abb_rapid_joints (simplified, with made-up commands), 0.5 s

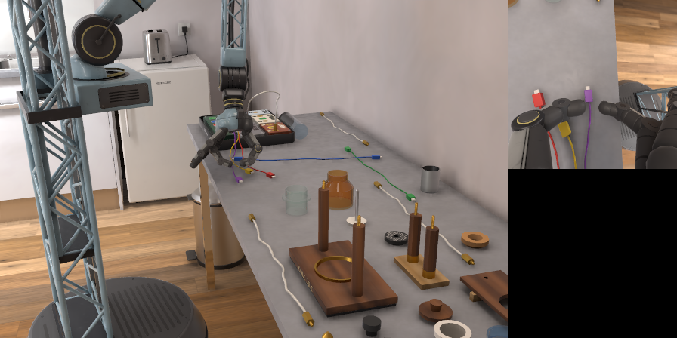R joints 7 46 -3 139 -83 27 -91, 387 -196 44, -21 -46 -86, -96 27 9, 20, tips 0 -23 158, 30 125 157, 0 20 160, -30 125 157. Torso joints 569. Base. Camera -250 -1659 599, 41 85 -33, 90 -44 -3
MoveAbsJ [7.1,45.9,-3.0,139.2,-83.2,27.4,-90.8], v10, fine, tool0;
g_MoveTo 19.7;
Set_thumb [0.0,-22.8,157.7];
Set_index [30.3,124.6,156.6];
Set_middle [0.0,20.3,160.2];
Set_ring [-30.3,124.9,156.8];
Set_torso [569.1];
Set_base [0.0,0.0,0.0];

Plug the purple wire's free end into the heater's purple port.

MoveAbsJ [6.0,49.1,-3.8,138.3,-88.1,26.5,-85.8], v50, fine, tool0;
g_MoveTo 20.0;
Set_thumb [0.0,-23.0,158.5];
Set_middle [0.0,20.8,160.5];
Set_ring [-30.3,125.1,157.0];
Set_base [0.1,0.0,0.0];
